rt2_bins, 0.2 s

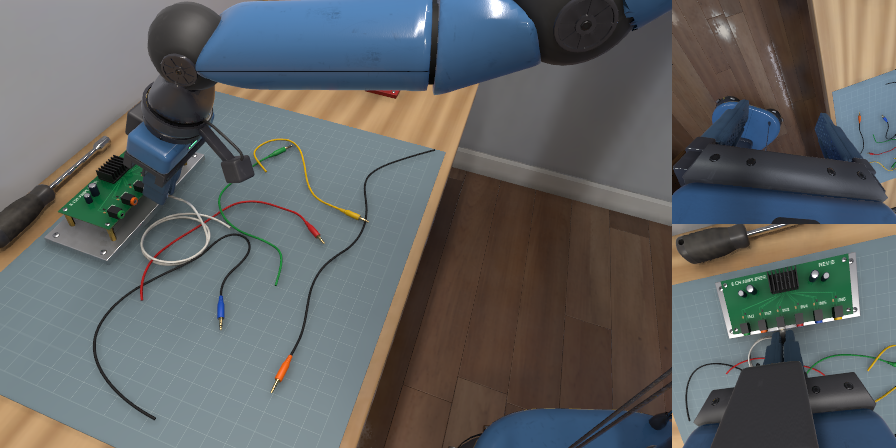R 573 -615 51, 24 -30 -92, -77 -63 0, 7. L 526 -38 183, 14 -9 -99, 19 -97 12, 94. Camera 625 -124 477, -37 -58 -73, -87 50 5

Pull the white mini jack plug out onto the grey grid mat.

0 126 131 128 128 128 128 255 128 128 128 128 128 128 0
